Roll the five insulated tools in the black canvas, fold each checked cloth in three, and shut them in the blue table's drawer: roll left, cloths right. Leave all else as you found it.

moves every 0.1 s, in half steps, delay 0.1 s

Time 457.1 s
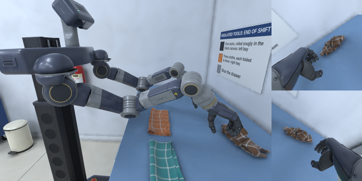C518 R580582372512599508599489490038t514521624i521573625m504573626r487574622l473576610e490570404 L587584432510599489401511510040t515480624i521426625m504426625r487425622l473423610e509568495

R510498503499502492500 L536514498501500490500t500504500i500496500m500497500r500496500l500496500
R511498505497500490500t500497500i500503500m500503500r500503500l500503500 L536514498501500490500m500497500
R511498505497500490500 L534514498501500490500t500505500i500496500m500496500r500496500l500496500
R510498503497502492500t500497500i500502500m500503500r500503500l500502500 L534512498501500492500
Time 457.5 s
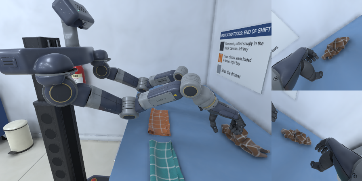C518 R583582373518598507598483490044t515518624i521576626m504576625r487577622l473579610e489572404 L595587431516598490402517510048t515484624i521421625m504422625r487421622l473419610e509568492

R508500503499502492500 L530512501501500492500t500504500i500496500m500496500r500496500l500497500
R506500503499500494500i500502500 L526508499499500492500t500503500m500497500r500497500l500497500
R504498502498500496500 L518506498499500494500i500497500r500497500
R504498500498500496500 L510504499m500499500
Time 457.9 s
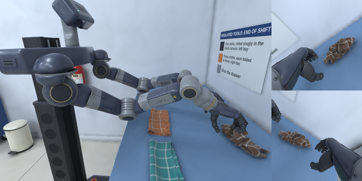C518 R585582374523597505597477489049t515515624i521578626m504579625r487580622l473581610e487573405 L603590431522597490403523510057t514489624i521417625m504417625r487417622l473414610e510568490

R500498500500500498500 L504500500m500499500
hold
R498498498
hold
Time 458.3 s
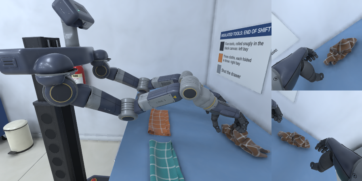C518 R586582374525597504597476490050t515515624i521579626m504579625r487580622l473581610e487573405 L605591431523597490403524510060t514490624i521416625m504416625r487415622l473413610e510568489

L498500500
L504504498
L510508495502500502500i500501500m500501500r500501500
L517514490
L525522487500500504500t501499500l500501500
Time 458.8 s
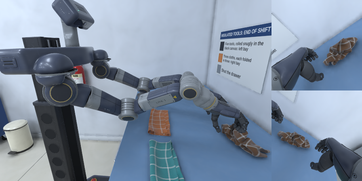C518 R586582374525597504596476490050t515515624i521579626m504579625r487580622l473581610e487573405 L607592430522597491403523511059t514490624i521416625m504416625r487415622l473413610e511568488

L529528487501500506500l500500499
L529530487503500506500r500501500l500502500
L523530489503498506500t500495500i499503500m500502500
L517528492503498506500t499500500i499500500m500501500r500501500
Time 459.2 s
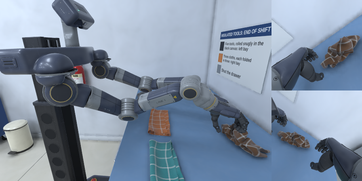C518 R586582374525597504596476490050t515515624i521579626m504579625r487580622l473581610e487573405 L613599428517598492402518511058t515489624i521416625m504417625r487416622l473415609e513564480

L510528495500500504500t500496500i500503500m500502500
L504528496500500502500t500501500i500501500m500501500r500501500
L502528498
L500526498l500501500
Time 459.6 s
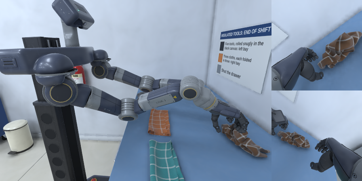C518 R586582374525597504597476490050t515515624i521579626m504579625r487580622l473581610e487573405 L616606427514599493402515510053t515487625i521419625m504418625r487417622l473415610e514562474

L498522500500500500500
L498516500500500502500
L498510498
L498506498
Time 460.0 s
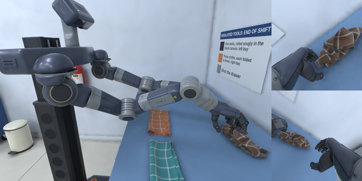C518 R586582374525597504597476490050t515515624i521579626m504579625r487580622l473581610e487573405 L616611426513599493402514510054t515488624i521419625m504418625r487417622l473416610e514562471

L496502500
hold
hold
hold
hold
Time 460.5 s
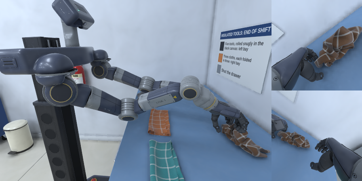C518 R586582374525597504597476490050t515515624i521579626m504579625r487580622l473581610e487573405 L616611426513599493402514510054t515488624i521419625m504418625r487417622l473416610e514562471

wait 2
L494496501
hold
L496498500
hold
Lt500495500i500505500m500505500r500505500l500503500
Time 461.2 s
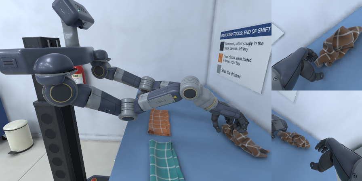C518 R586582374525597504597476490050t515515624i521579626m504579625r487580622l473581610e487573405 L616611426513599493402514510054t515488624i521419625m504418625r487417622l473416610e514563471

hold
Lt500495500i500505500m500505500r500505500l500503500
Lt500496500i500505500m500505500r500505500l499503500
Lt500496500i500505500m500505500r500505500l499503500
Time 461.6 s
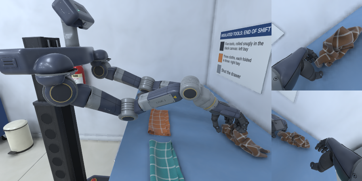C518 R586582374525597504597476490050t515515624i521579626m504579625r487580622l473581610e487573405 L616611426513599493402514510044t515483625i521424625m504424625r487423622l473420610e514563471

Lt500496500i500505500m500505500r500505500l500503500
Lt500496500i500505500m500505500r500505500l500504500
Lt500495500i500505500m500505500r500505500
Lt500495500i500505500m500505500r500505500l500504500
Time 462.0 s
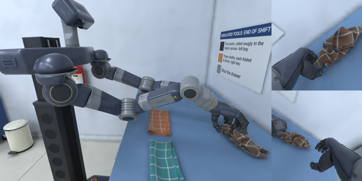C518 R586582374525597504597476490050t515515624i521579626m504579625r487580622l473581610e487573405 L616611426513599493402514510032t515478625i521431625m504431625r487430622l472425610e514563471

Lt500495500i500505500m500505500r500506500l500504500
Lt500495500i500505500m500505500r500506500l500504500
Lt500495500i500505500m500505500r500506500l500505500
Lt500495500i500505500m500505500r500506500l500505500
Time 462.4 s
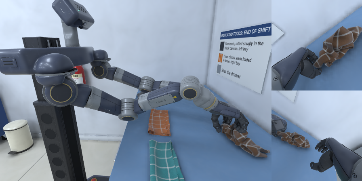C518 R586582374525597504597476490050t515515624i521579626m504579625r487580622l473581610e487573405 L616611426513599493402514510019t515472625i521438625m504437626r487437622l472429610e514563471

Lt500495500i500505500m500505500r500506500l500505500
Lt500495500i500506500m500506500r500506500l500506500
Lt500495500i500506500m500506500r500506500l500506500
Lt500495500i500506500m500506500r500506500l500506500
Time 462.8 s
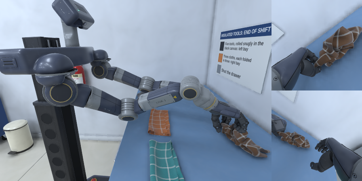C518 R586582374525597504597476490050t515515624i521579626m504579625r487580622l473581610e487573405 L616611426513599493402514510006t515466625i521444626m504444626r487445622l472437610e514563471

Lt500494500i500506500m500506500r500506500l500506500
Lt499494500i500507499m500506500r500505499l500506500
Lt500493499l500506500
Lt500493499i500504499m500502499l500508499
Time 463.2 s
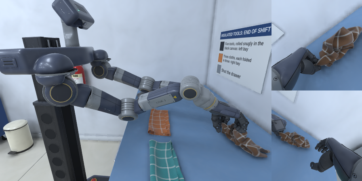C518 R586582374525597504597476490050t515515624i521579626m504579625r487580622l473581610e487573405 L616611426513599493402514510000t515463626i521449626m504451626r487452622l472445610e514563471

Lt501488496i499507498m500503498
Lt502482494i499511496m501505497
Lt502478491i498514494m501506496
hold
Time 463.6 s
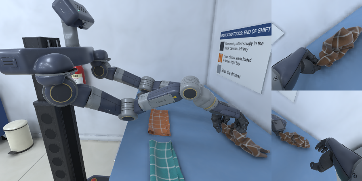C518 R586582374525597504597476490050t515515624i521579626m504579625r487580622l473581610e487573405 L616611426513599493402514510000t515462626i522449626m504451626r487453621l472451609e514563471

Li499512495m500506497
hold
hold
R492500497500500498500 L494490501500500498500
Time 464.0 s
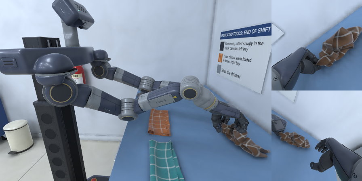C518 R586582374525597504597476490050t515515624i521579626m504579625r487580622l473581610e487573405 L616611426513599493402514510000t514461625i522449626m504452625r487453621l472452609e514563471

R485500494 L492480499e501496512
R479500488500500496500 L490468497500500496500e502494518
R474502485499500494500 L488454497497500494500
R468504485499500492500 L483444496497500492500
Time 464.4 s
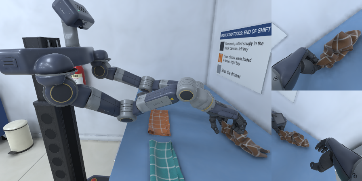C518 R583582372527596504596474490050t515515624i521579626m504579625r487580622l473581610e486575405 L615606426516598493402517510000t514460625i522449626m504452625r487453621l472452609e514562474

R464506488499498490500t500498500i500501500m500501500r500501500l500502500 L483438496497502492500
R463506490499494488500 L481436494497502490500
R465506492499490488500t500498500i500502500m500502500r500502500l500502500 L479436494497500488500
R467506494496486486500e473528495 L477438494496500486500
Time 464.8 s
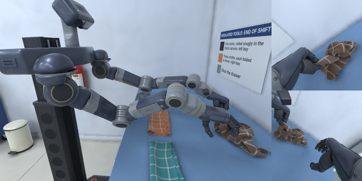C518 R576584370535594504594466493052t515513624i521580625m504580625r487580622l473583610e480582405 L612593425523597490403524510000t514460625i522449626m504452625r487453621l472452609e513563480

R469504495496486484500t500498500i500502500m500502500r500503500l500502500 L477436494496500486500
R470504497496486484500m500502500r500502500 L475438495496502486500
R470506497496486486500t500497500i500502500m500503500r500502500l500502500 L475438495497502488500e500494518
R470506497498486486500m500502500 L475438493497500488500e502490516
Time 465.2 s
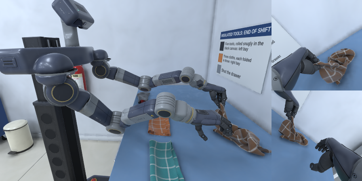C518 R570585369545589505589455504056t515511624i521582625m504582625r487583622l473586610e473589403 L607579424533594487407534510000t514460625i522449626m504452625r487453621l472452609e512564486

R472506497498486486500i500502500r500501500 L477436492496500486500e502490514
R473506497498486486500r500501500 L477436494496502486500
R476506499500486486500 L475436497497502488500
R476506501503486488500 L475436497497500488500
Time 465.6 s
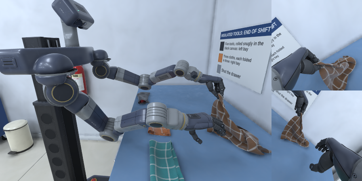C518 R565586368553584509583446514060t515510624i521584626m504584625r487584622l473587610e466596399 L603565422542590485410543510000t514460625i522449626m504452625r487453621l472452609e512562489

R476508503505486489500 L477438496499500488500
R476508503505484487500 L477438496499502488500
R478508502505484487500 L478436498496502486500e503484510
R478508504503486488500 L476436499496502486500
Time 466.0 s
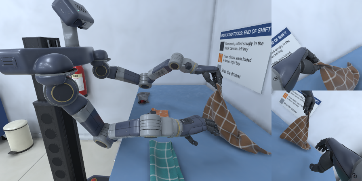C518 R560587369560578518575438521060t515510624i521584626m504584625r487585622l473587610e460601395 L598551421550585483415552509000t514460625i522449626m504452625r487453621l472452609e513560491

R481508508503486490500 L475440497497500488500
R483508508503488490500 L480446498497500490500
R487508506503490492500 L482452498499502490500
R489506505503492494500 L486466500
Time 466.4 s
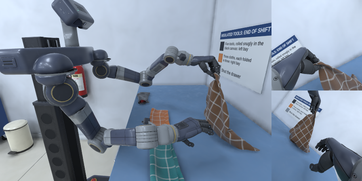C518 R556589371564573525567431527060t515510624i521584626m504584625r487585622l473587610e455604391 L594538421557580480420559509000t514460625i522449626m504452625r487453621l472452609e514557492

R492502503502494496500 L490478499500500496500
R496500502 L494488499
hold
hold
